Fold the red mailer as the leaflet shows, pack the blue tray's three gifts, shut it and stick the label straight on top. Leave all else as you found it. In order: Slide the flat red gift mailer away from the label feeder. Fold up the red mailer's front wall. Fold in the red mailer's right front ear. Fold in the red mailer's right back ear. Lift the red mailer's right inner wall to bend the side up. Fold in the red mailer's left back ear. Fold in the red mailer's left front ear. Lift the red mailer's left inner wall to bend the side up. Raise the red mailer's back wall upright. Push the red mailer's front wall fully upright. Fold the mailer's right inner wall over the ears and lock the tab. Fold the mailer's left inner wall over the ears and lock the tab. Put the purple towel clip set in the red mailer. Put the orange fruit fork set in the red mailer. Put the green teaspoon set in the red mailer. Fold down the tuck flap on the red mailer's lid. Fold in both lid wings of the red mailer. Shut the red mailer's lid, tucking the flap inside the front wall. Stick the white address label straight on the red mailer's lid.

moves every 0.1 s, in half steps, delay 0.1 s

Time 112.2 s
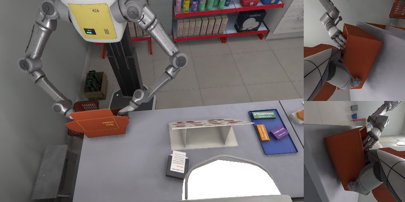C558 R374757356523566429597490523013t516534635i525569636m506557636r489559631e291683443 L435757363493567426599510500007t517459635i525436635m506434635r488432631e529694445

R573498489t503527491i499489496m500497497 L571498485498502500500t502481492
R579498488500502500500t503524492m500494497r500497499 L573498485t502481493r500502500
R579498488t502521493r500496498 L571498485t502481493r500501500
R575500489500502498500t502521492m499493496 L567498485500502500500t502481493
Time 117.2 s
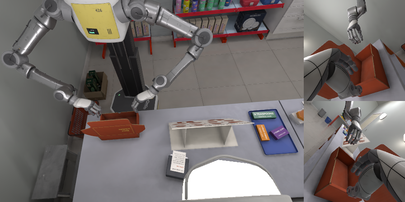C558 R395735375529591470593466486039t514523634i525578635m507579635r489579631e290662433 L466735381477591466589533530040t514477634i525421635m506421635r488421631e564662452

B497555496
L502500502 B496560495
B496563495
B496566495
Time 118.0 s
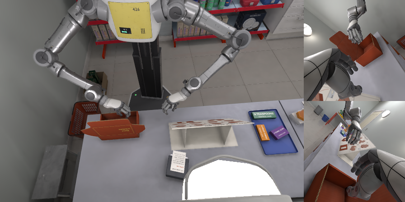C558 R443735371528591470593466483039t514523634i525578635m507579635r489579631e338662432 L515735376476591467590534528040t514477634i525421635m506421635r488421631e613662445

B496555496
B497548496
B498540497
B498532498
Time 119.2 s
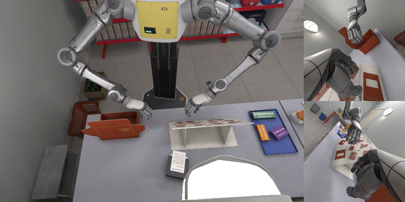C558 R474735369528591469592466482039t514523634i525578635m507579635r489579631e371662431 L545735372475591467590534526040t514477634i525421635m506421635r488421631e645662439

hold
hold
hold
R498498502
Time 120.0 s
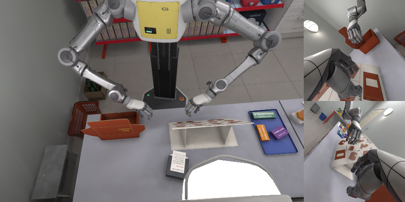C558 R474735368527591469592466482039t514523634i525578635m507579635r489579631e371663431 L546735372475591467590534526040t514477634i525421635m506421635r488421631e645662439

R500496502e495504493 Le507500487
Re493506493 Le507502487
Re493506493 Le507504487
R498496502e491506491 Le507504487
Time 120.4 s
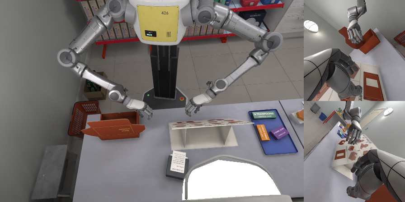C558 R474735368527591469592466482039t514523634i525578635m507579635r489579631e369664430 L546735372475591467590534526040t514477634i525421635m506421635r488421631e647663437

Re491508491 Le509504487
Re491508491 Le508504485
Re493508491 Le507502487
Re495506491 Le507502487
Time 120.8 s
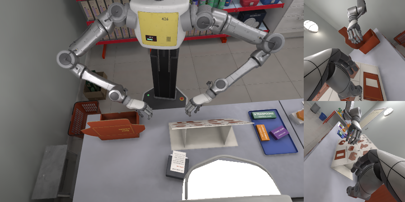C558 R474735369527591469592466482039t514523634i525578635m507579635r489579631e367666429 L546735372475591467590534526040t514477634i525421635m506421635r488421631e649663435

Re495506491 Le505504489
Re495506491 Le505504489
Re495506491 Le505504489
Re495506493 Le503504492
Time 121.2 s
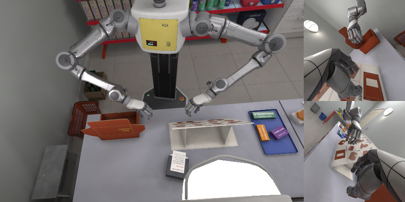C558 R474735368527591469592466482039t514523634i525578635m507579635r489579631e366668428 L546735372475591467590534526040t514477634i525421635m506421635r488421631e650664433

Re495506493 Le503504494
Re497504494 Le501504494
R498500502e497504494 Le501504494
Re499502494 L498500502e500504496
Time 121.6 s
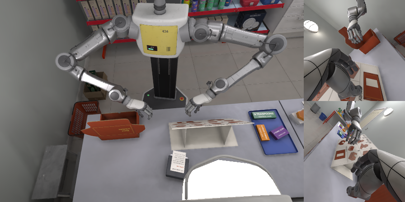C558 R474735369527591469592466482039t514523634i525578635m507579635r489579631e364669427 L546735372475591467590534526040t514477634i525421635m506421635r488421631e651664432

Re500502496 Le500504496
R500498502e500500496 Le500502496
hold
hold
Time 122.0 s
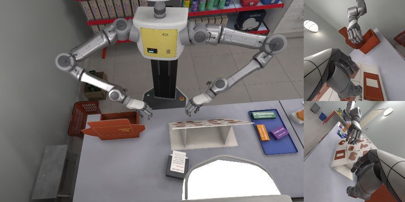C558 R474735368527591469592466482039t514523634i525578635m507579635r489579631e364670426 L546735372475591467590534526040t514477634i525421635m506421635r488421631e651664432

R498500502e502500498 Le500502498
hold
hold
hold
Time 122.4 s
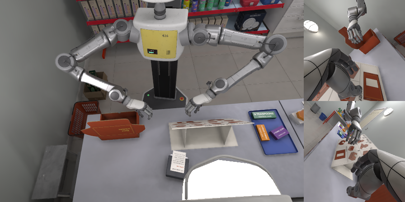C558 R474735369527591469592466482039t514523634i525578635m507579635r489579631e364670426 L546735372475591467590534526040t514477634i525421635m506421635r488421631e651664432

E506499
E527495
E559489
E588483
E603480
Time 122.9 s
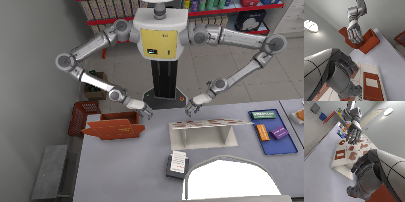C558 R474735369527591469592466482039t514523634i525578635m507579635r489579631e364670426 L546735372475591467590534526040t514477634i525421635m506421635r488421631e651664432

E594482
E566487
hold
hold
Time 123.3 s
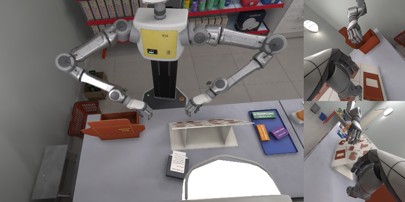C558 R474735369527591469592466482039t514523634i525578635m507579635r489579631e364670426 L546735372475591467590534526040t514477634i525421635m506421635r488421631e651664432

hold
hold
hold
hold
R480496502501502498500 L526500511500490500500t500502500i500499500m500498500r500498500
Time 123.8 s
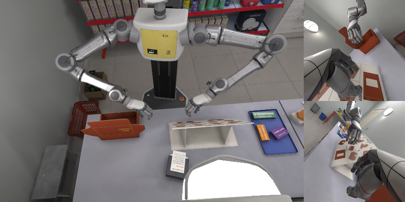C558 R474735369527591469592466482039t514523634i525578635m507579635r489579631e364670426 L546735372475591467590534526040t514477634i525421635m506421635r488421631e651665432

R459494504503504497500 L551502522499482502500t499505500i500495500m500495500r500495500
R449492506503504497500 L564504528499478502500t499508500i500492500m500492500r500491500
R447492505502504496500 L567504527500476500500t498510500i500489500m500490500r500490500
R443494501502504496500 L571502522500474500500t498511500i499489500m500489500r500489500
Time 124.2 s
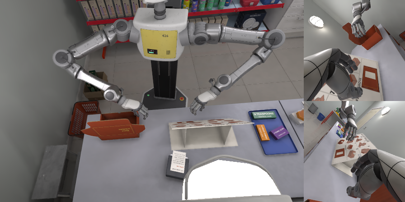C558 R466734369528591470591465479039t514523634i525578635m507579635r489579631e361667431 L556736375479591464586535537052t513483634i525415635m507415635r488414631e654666444

R441498500503504497500 L572500521500474500500t498510500i499490500m500490500r500491500
R434496502505504498500 L585500520500470500500i500494500
R426494505505504498500 L599498519500466500500
R417492505503506497500 L609496519502462501500
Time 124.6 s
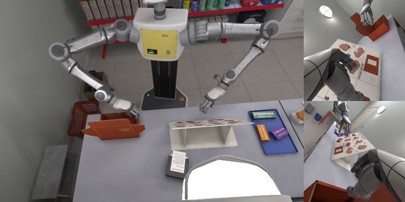C558 R453733369530591472590463476039t514523634i525578635m507579635r489579631e356660438 L573736379485591461577535554074t511494634i525404635m507404635r488404631e657666464

R417494505503506497500 L609494515504462500500
R416496503503504497500 L610494509504462500500
R419496501503504497500 L608494503504464500500
R428496501505502498500 L596496500506468501500
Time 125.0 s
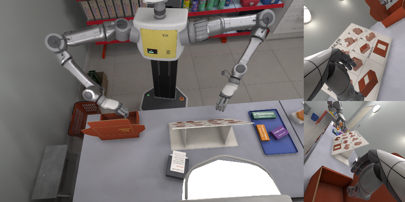C558 R436732370531591472588461472039t514523634i525578635m507579635r489579631e354651446 L596735382495592462559534573075t511495634i525404635m507404635r488404631e655663485

R442496503503502497500 L580496498506472501500
R448498504503502497500 L570498496504476502500e494496524
R442498503503502497500 L577500494505474502500e493514530
R430496504503502497500 L593502493508468501500e492516527
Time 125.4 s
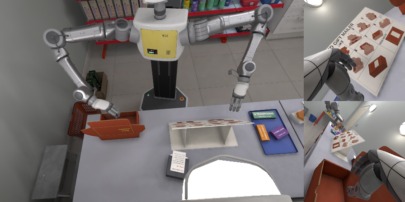C558 R423732370533591474586460469039t514523634i525578635m507579635r489579631e353646450 L613735381500594465544531584075t511495634i525404635m507404635r488404631e653660493

R420494504503502497500 L604506491512464503500e497508512
R418494503503502497500 L608508484511464505500e502500496
R419496501504502495500 L608512477513464506500e506492476
R419494501504502495500 L609514471513462506500e511492465
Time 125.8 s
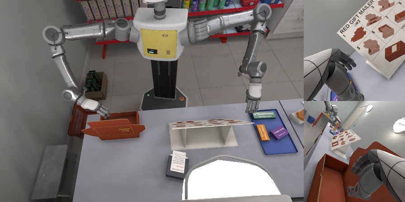C558 R407731371535591476585458467039t514523634i525578635m507579635r489579631e352643454 L635736378504596473520525595075t511495634i525404635m507404635r488404631e653661496

R416492503503500497500e496506509 L606514463512462507500e510506458
R418494503503500497500 L603516460511464509500e512518453
R418494503505502498500 L600516452513466510500e510528443
R418492499505502498500e498518499 L597516444512466512500e509530430
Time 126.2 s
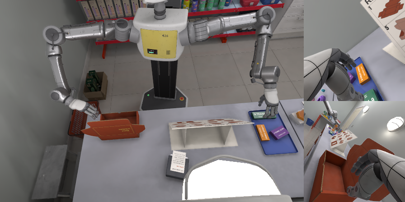C558 R389729371538590478583457465039t514523634i525578635m507579635r489579631e351644456 L657740371502599483494517598075t511495634i525404635m507404635r488404631e655661487

R418494499 L588518434513466515500e511514409
R419496501504502500500 L580514426511468514500e507488389
R421494500504502500500 L572506420510472513500e500474380
R428496501 L565500421507476514500e494490388
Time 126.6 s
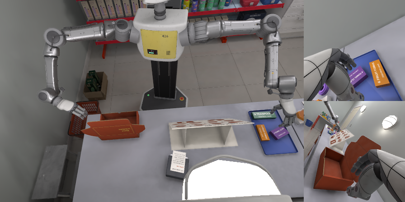C558 R372728371538590481582457463039t514523634i525578635m507579635r489579631e351647456 L675744357494600492470505595075t511495634i525404635m507404635r488404631e657662469

R439496500503500499500 L555496428504480511500e494530414
R462494501 L533494455502486505500e497542453
Le499522482
hold
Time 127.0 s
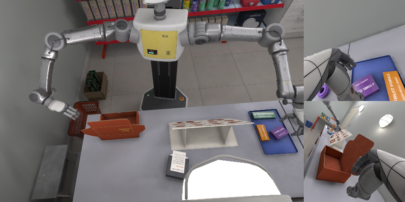C558 R361727370539590482582457462039t514523634i525578635m507579635r489579631e351650452 L683744345487599495458499591075t511495634i525404635m507404635r488404631e656664451

hold
hold
hold
R501502498 L499498497
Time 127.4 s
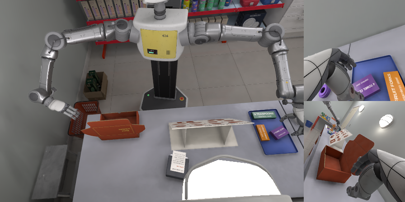C558 R362727370539590482582457462039t514523634i525578635m507579635r489579631e351650452 L683744345488599495458500591075t511495634i525404635m507404635r488404631e656664451

R501502498
hold
hold
hold
L494532499t500499500i500501500m500501500
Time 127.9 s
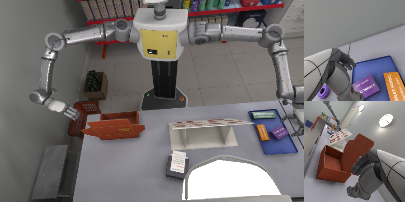C558 R362728370539590482582457462039t514523634i525578635m507579635r489579631e352651452 L683744344488599494458500591075t511495634i525404635m507404635r488404631e656665451

L486566496
L486578496
L493566497
L497558501
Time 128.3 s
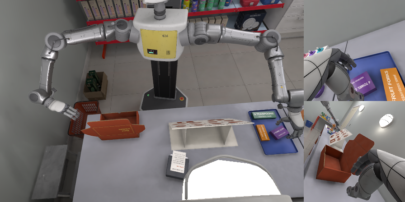C558 R362728370539591482582457462039t514523634i525578635m507579635r489579631e352650452 L681755344487599495458500591073t511494634i525404635m507404635r488404631e655674450

L498550504
L499530502
hold
hold
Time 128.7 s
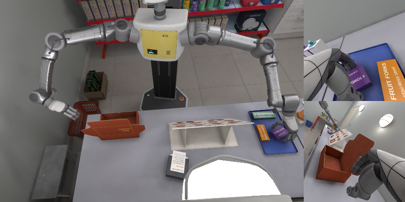C558 R362728370539591482582457462039t514523634i525578635m507579635r489579631e352650452 L681765343487599495458500591073t511494634i525405635m507404635r488404631e653684449

hold
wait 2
L502496505
hold
hold
